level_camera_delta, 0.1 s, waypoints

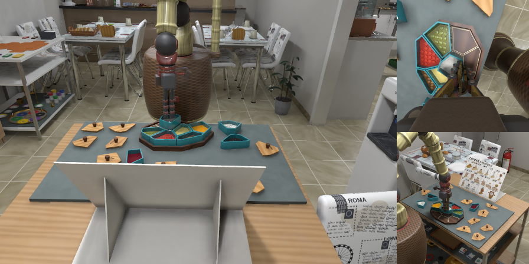R -108 502 1054, 0 100 0, -26 0 97, 3. Base. Camera 599, 1 48 87, 100 -3 0

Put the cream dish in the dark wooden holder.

R500528498501499500497 B501500500
